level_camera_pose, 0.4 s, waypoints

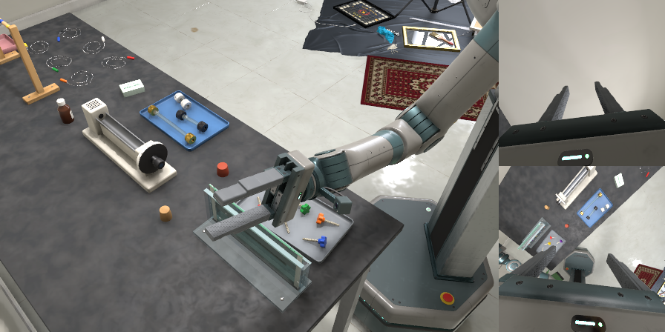R -48 305 970, 0 100 0, 12 0 99, 128. L -51 514 398, -76 -27 -60, 24 -96 13, 65. Camera 888, -1 72 70, 100 1 0
R488576492500600500512500599128 L487628349424473440524404513065

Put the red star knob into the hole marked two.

L490643372401491488501418557065
